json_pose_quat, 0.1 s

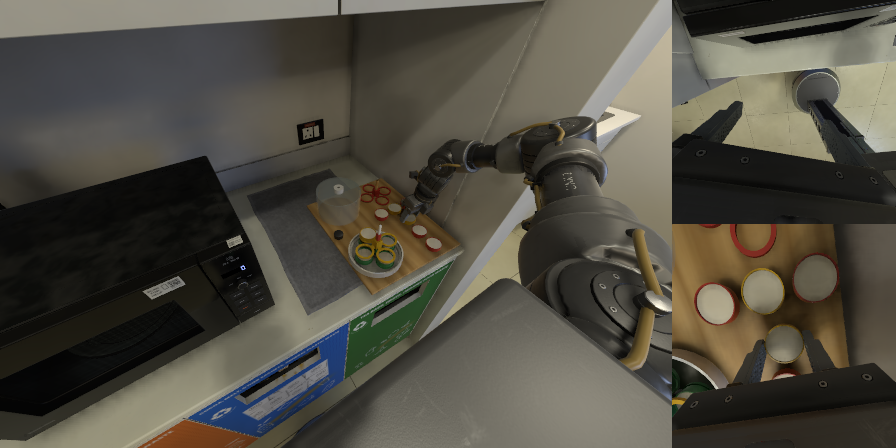R 518 -609 958, 24 -1 -97, -3 -100 0, 51. L 350 330 1312, 0 0 -100, -34 -94 0, 110. Base. Head -32 46. Camera 119 -43 1578, 59 -37 -72, -53 -85 0
{"right": {"position": [0.518, -0.609, 0.958], "rotation": [0.003, 0.993, -0.017, 0.121], "gripper": 0.051}, "left": {"position": [0.350, 0.330, 1.312], "rotation": [0.001, 0.985, -0.174, 0.000], "gripper": 0.110}, "base": [0.000, 0.000, 0.000], "head": [-0.557, 0.803]}

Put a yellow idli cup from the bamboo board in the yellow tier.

{"right": {"position": [0.515, -0.603, 0.976], "rotation": [0.002, 0.993, -0.013, 0.121], "gripper": 0.048}}
